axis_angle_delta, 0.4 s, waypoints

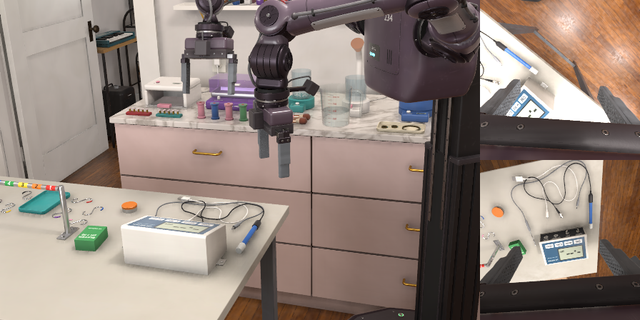R 584 -27 327, 13 22 -97, -76 65 4, 110. L 528 276 239, 0 0 -100, 0 100 0, 110. Camera 919 1409 688, -26 -90 -35, -96 29 -4

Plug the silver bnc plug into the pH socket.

right position: 4.0 5.1 -0.2; rotation: 0.18 -0.26 0.95 18.3
left position: 0.0 0.0 0.0
